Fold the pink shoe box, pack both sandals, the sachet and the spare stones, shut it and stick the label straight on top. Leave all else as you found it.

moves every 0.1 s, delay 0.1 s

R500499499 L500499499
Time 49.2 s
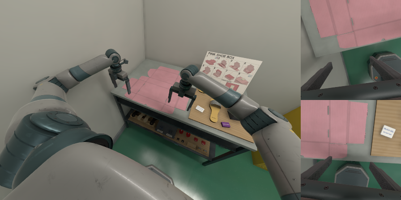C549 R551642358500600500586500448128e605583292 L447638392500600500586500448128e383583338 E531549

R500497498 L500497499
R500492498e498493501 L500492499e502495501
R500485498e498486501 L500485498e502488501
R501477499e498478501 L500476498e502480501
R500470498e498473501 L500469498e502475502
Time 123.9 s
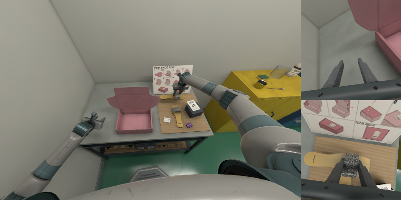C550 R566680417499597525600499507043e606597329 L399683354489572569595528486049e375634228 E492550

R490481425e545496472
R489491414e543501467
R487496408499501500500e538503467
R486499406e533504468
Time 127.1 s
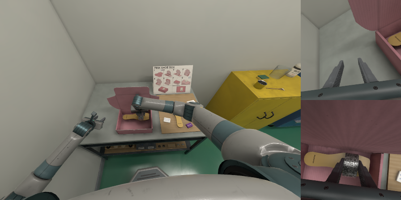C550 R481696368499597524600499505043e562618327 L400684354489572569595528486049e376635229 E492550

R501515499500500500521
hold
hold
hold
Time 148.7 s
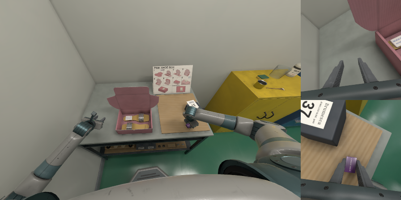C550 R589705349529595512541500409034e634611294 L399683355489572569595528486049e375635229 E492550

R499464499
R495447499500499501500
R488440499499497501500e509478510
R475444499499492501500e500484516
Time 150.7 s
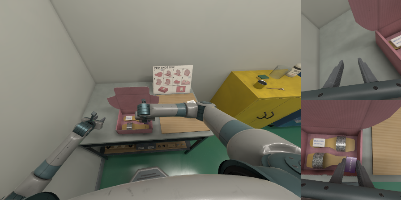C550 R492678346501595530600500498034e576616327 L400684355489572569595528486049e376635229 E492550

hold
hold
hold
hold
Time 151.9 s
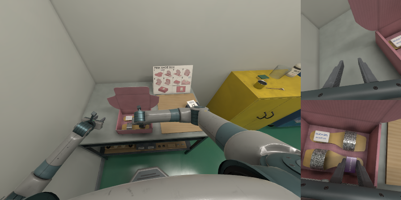C550 R486697346499595530600500505034e571623322 L400683355489572569595527486049e375635229 E492550

R502511499501500500514
hold
hold
hold
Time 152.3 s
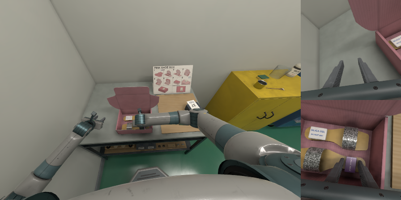C550 R486703346499595531600500505048e571625321 L400683355489572569595527486049e375634229 E492550

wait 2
R501478499
R501457499
R502438501499498500500e506476520
R506433503498496499500e507470524
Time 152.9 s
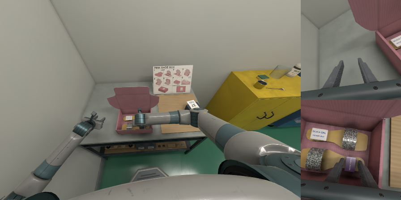C550 R486698346499595531600500505048e571624322 L400683355489572569595527486049e375634229 E492550

R512431507497492497500e511463528
R519431512495487495500e516457529
R527431518494480494500e523449530
R533432522492474493503 L502496501499502501500
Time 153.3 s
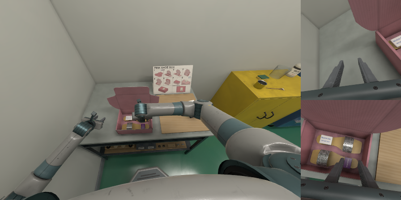C550 R489677348499596529599498512048e575613330 L400683355489572569595527486049e376634229 E492550

R536438526492470492500 L508484508493509507500
R536444529492467492500 L515468516485519514500
R533455531494464492500 L520455523479527518500
R530465533495462492500 L522449526475533520500
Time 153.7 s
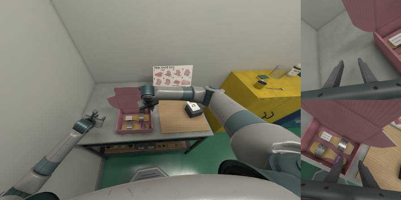C550 R499657356499598521590492542051e585596338 L401680357490575566592532477049e373632235 E492550

R528474534497459493500 L524446526474536519500
R527480535498457493500 L525444527473539517500
R526482536498456493500 L526442527473541514500
R525484536499456493500 L526442527474542512500
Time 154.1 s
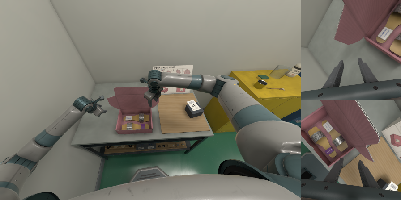C550 R508647366499599516563488577051e593583340 L408664365494588546568538437049e368619263 E492550

R522489533498459494500 L526449525476540509500
R516496528497463495500e502481504 L525460522478537506500
R507506520495470496500e492491505 L524480516480529503500
R498515513493477497500e485499505 L523498511483522501500
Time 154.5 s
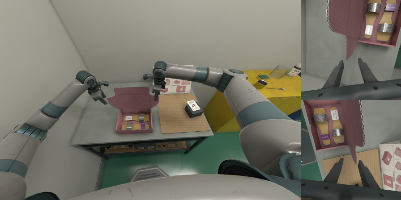C550 R515644377499599513521488597051e596575341 L416648374498598522529521407049e374603289 E492550

R489524506491484498500 L523516505486515500500
R483530501490489499500 L522526502488511500500
R485524499493493500500 L516523500492507500500
hold
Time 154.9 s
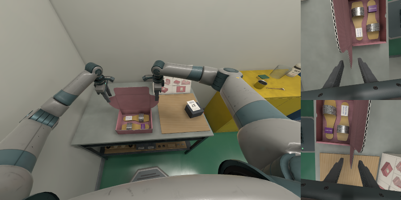C550 R513651381500600503499497600051e590576343 L423651377500600504508504400049e383599300 E492550

L504504499499501500500
R500500498
L501499498
hold
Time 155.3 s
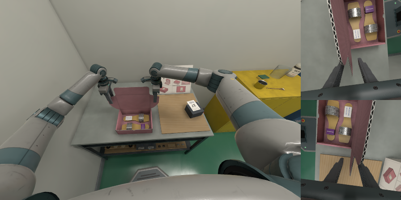C550 R511654380500600500495500600051e587578343 L426654377500600500504500400049e386600302 E492550

R501499500500500500474 L500499499500500500476
L500499498
R501499499500500500467 L500499497500499500462
hold
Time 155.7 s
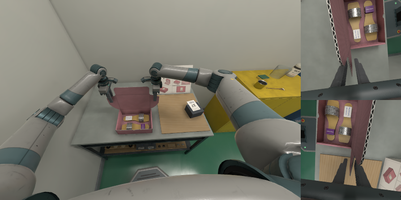C550 R511654381500600500495500600025e587578343 L426654377500600500504500400025e386600302 E492550

R500499495501505500500 L501499494501494500500
R500500489504515500500 L502499488504484500500
R499500483506526501500 L503500482506474500500
R499501479507533502500 L504500478508467499500
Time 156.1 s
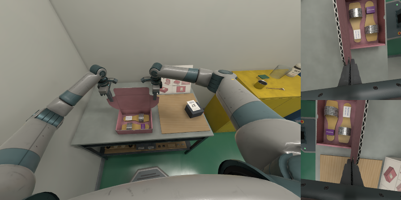C550 R511654379500600502503498600002e589579342 L426654375500600502514502401002e384603298 E492550

R498501478507536503500 L505501478508464498500
R497502479507537504500 L507502479508463497500
R495503479507537504500 L508502480508463496500
R494503480508537505500e501514495 L509503481508463495500
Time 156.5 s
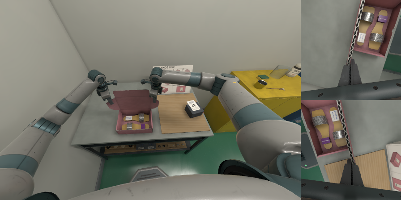C550 R510655374499599510536491593002e592582341 L427655369500599510546509412002e382608293 E492550

R493504480508537506500 L510503481508464494500
R492504481508536507500 L510504482508464494500
R491505482507536508500 L511504483508464493500
R491505483507536509500 L512505484508464492500
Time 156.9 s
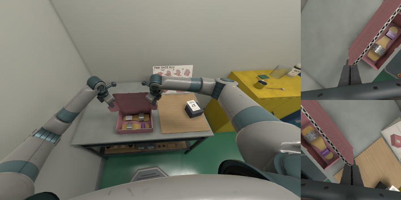C550 R508656368499598520571487569002e593588338 L430656364499598520578513438002e382616285 E492550

R490506484507535509500 L512505485508464491500
R490506485507535510500 L513505487508465490500
R489506487507535511500 L513505488508465489500
R489506488507535512500 L513505489508465488500
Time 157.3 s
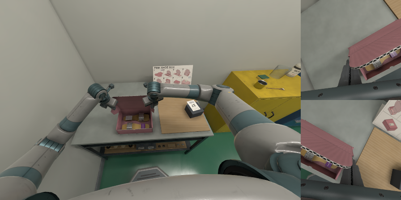C550 R505658363498595530595492531002e590598334 L434658359498595530598508480002e387628276 E492550

R490508487509531512500 L512508488510469489500
R493512485514523510500e493529485 L509512486514477491500
R497518481519514507500 L506517482520486494500
R499522478524507504500 L503521478524494497500
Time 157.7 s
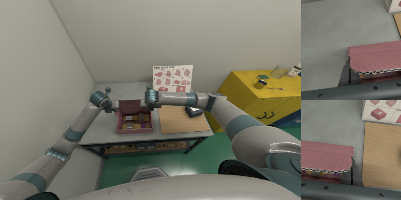C550 R502660359498592539600502501002e588606331 L437660356497592539599498510002e391635269 E492550

R501525477526502502500 L502525476526498500500
R502527478527500501500 L501527477527500501500
R502529480527499500500e495532474 L501529479528501502500
R502531483528499500500e492532474 L500530482528501503500
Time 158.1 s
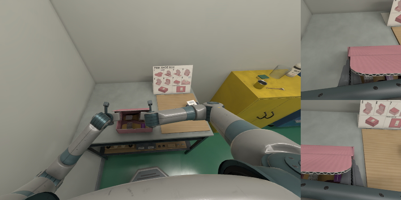C550 R502668353497576564600507497002e587617324 L438668350496577564599493514002e389642245 E492550

R502529485526499500500e491529475 L500529484526502503500
R502526487522500500500e491525478 L501525486523501503500
R502519490516500500500 L501519489516501502500
R502511494509500500500 L501511493509501501500
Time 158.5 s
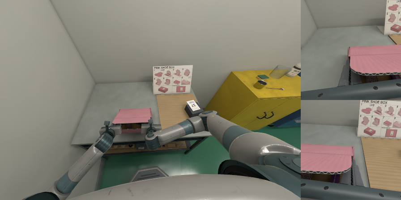C550 R502677349496554584600508500002e585626316 L438677346495554584599492511002e392645220 E492550

R502505497504500500514 L501505496504501501514
hold
hold
hold
